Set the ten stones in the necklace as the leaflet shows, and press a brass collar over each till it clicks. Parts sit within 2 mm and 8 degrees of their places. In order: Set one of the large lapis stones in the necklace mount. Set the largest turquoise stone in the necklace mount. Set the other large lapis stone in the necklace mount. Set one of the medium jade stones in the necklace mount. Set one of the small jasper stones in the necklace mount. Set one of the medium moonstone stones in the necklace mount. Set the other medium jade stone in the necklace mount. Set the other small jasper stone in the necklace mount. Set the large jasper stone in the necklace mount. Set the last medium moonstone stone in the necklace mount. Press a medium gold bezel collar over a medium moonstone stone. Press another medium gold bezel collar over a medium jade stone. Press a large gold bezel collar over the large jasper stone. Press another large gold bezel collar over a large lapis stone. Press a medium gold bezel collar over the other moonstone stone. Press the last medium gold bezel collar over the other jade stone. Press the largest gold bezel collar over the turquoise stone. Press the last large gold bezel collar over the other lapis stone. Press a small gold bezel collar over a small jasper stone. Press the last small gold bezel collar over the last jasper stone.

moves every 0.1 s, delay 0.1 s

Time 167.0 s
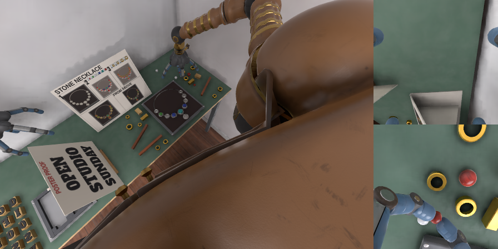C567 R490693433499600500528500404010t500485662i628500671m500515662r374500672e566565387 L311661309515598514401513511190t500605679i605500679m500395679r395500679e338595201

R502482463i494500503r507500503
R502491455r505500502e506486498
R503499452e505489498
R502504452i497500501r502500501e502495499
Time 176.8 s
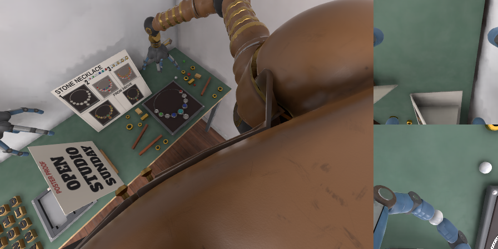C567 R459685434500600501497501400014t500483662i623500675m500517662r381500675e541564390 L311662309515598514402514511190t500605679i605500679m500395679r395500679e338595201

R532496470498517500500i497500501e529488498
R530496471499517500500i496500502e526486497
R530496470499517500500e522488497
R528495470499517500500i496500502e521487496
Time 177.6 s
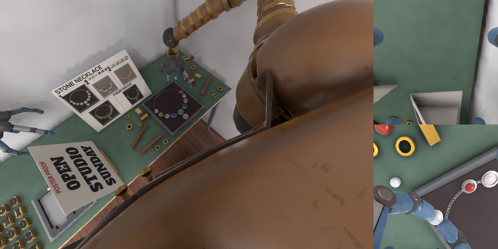C567 R484681407499600501447501415014t500483662i616500677m500517662r385500677e566548387 L311662309515598514402513511190t500605679i605500679m500395679r395500679e338595201

R524510460499516499500e513501497
R523512458499515500500e513505497
R521511460499513500500e513507497
R518510464499510500500e519518496
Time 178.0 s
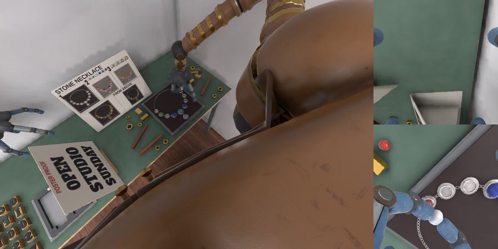C567 R494686389500600500427500432014t500483662i616500677m500517662r385500677e574547385 L311662309515598514402514511190t500605679i605500679m500395679r395500679e338595201

R513508474500507500500e522527495
R507505484500504500500e513520497
R503502492
hold
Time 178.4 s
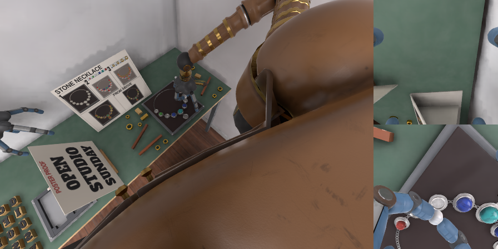C567 R499689378500600500420500440014t500483662i616500677m500517662r385500677e582555383 L310661309515598514401513511190t500605679i605500679m500395679r395500679e338595202

hold
R500502499t500506496i499500500m501491494
R501504499t500504497m501493496
R501505499t500503498m501495497
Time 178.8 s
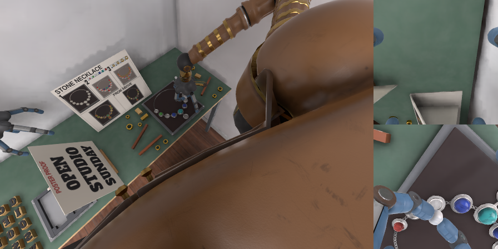C567 R500690377500600500420500441014t500483662i616500677m500517662r385500677e582555383 L311662309515598514402513511190t500605679i605500679m500395679r395500679e338595202

R501505499m500496498
R500506499t500502499i503500499m500497498r498500499
R500506499i505500498m500497499r495500498
R501505499t500501499i507500496m500498499r493500497
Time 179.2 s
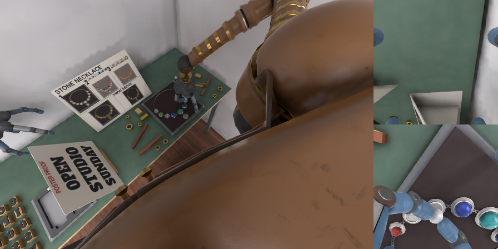C567 R499692377500600500420500440014t500483662i615500677m500517662r385500677e582558383 L310662309515598514401513511190t500605679i605500679m500395679r395500679e338595202

R501504499i508500496r492500496
R501503499i508500496r493500496
R500502500t500501500i507500496r493500496
Ri505500497r494500497
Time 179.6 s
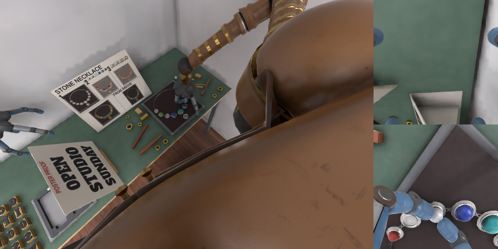C567 R499695376500600500420500440013t500483662i625500673m500517662r376500673e581559383 L310662309515598514401513511190t500605679i605500679m500395679r395500679e338595202

Ri504500497r495500497
R501499499i503500498
Ri503500498r498500498
hold
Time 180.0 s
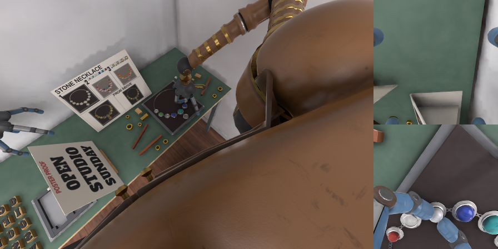C567 R499695376500600500420500440013t500484662i630500669m500517662r369500669e581560383 L310662309515598514401513511190t500605679i605500679m500395679r395500679e338595202

R501500500i502500499r498500498
R501501500i502500499m500499499r498500499
R501502499i502500499r497500499
R501502499i502500499r498500499
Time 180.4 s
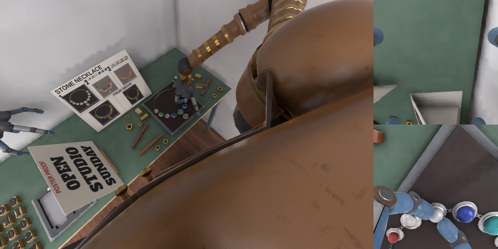C567 R499695377500600500420500441013t500484662i634500667m500517662r367500667e581560383 L310662309515598514401513511190t500605679i605500679m500395679r395500679e338595202

R501502499r499500499
Rm500499500
R501501499i499500500
Rt500499500m500501500r499500500
Rt500498500r500500501
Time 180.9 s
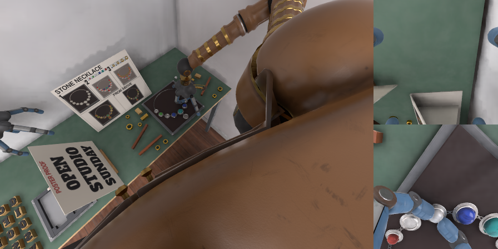C567 R499696377500600500420500440014t500484662i635500667m500517662r365500666e581561383 L310662309515598514401513511190t500605679i605500679m500395679r395500679e338595202

Rt500497500m500503500r501500501
Rt500497500m500503500
Rt500497500m500504500r499500499
Rt500498500
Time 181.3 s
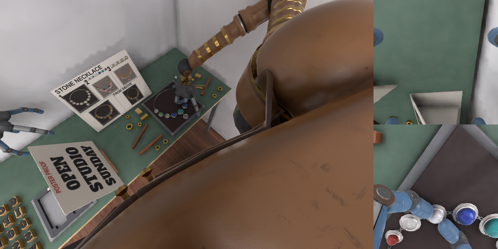C567 R499696377500600500420500440018t500481662i634500666m500519662r366500668e581561383 L310662309515598514401513511190t500605679i605500679m500395679r395500679e338595202

hold
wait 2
Rm500499500r496500497
R500498499t500499500m500500501
R500492499r496500496
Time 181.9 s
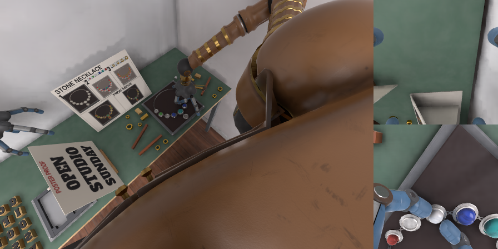C567 R499696376500600500420500441023t500479662i634500666m500521662r366500667e581561383 L310662309515598514401513511190t500605679i605500679m500395679r395500679e338595202

R501484501i503500498m500501500r495500496
R501477507i507500495m500501500r495500496e500481499
R500473515i509500493e499476499
R499477529500501500500t500499501i507500494r495500496e499482499
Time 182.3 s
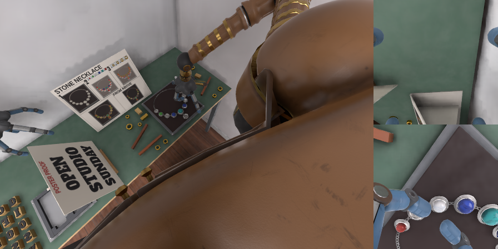C567 R499688379500600500420500441024t500478662i639500663m500522662r363500665e582555383 L311661309515598514401513511190t500605679i605500679m500395679r395500679e338595202

R499484542i505500496r495500496e498490500
R499492548499501500500r495500496e494497502
R499497550500502500500i502500499r495500495e493502503
R499500550r496500496e492509504
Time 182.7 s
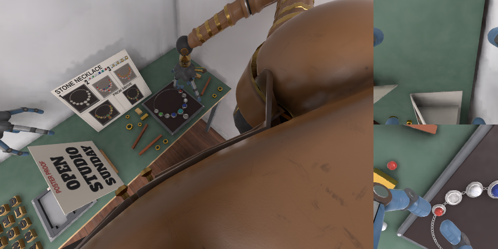C567 R499682398500600499419500442025t500477663i646500658m500522662r358500661e582549382 L310661309515598514401513511190t500605679i605500679m500395679r395500679e338595202

R499501549500501500500r496500496e490512505
R500502549500502500500e486513506
R500503550501502500500i502500498
R498504550i502500498
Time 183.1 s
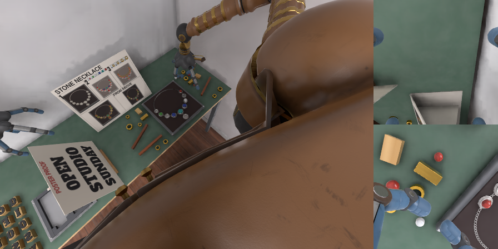C567 R499683421500600498417499444025t500477663i644500659m500522662r358500661e578553384 L311661309515598514401513511190t500605679i605500679m500395679r395500679e338595201

R498506550502502500500e480522507
R499508548e476522507 Le500499504
R499509548501502500500e471524507
R498510548i503500497e469528505
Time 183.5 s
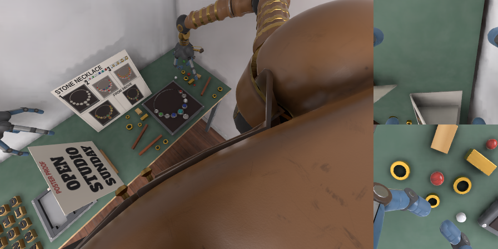C567 R498687440500600499416499446025t500477663i644500660m500522662r358500661e570563386 L311662309515598514401513511190t500605679i605500679m500395679r395500679e338595201

R498510548502501500500e464530505
R499511544e461529503
R498510538502501500500e458528502
R499507526
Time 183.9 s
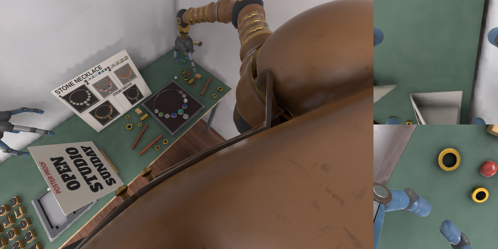C567 R497692464500600498415498447025t500477663i644500660m500522662r358500661e556575388 L311662309515598514401513511190t500605679i605500679m500395679r395500679e338595201

R500504515
R500501507
hold
hold
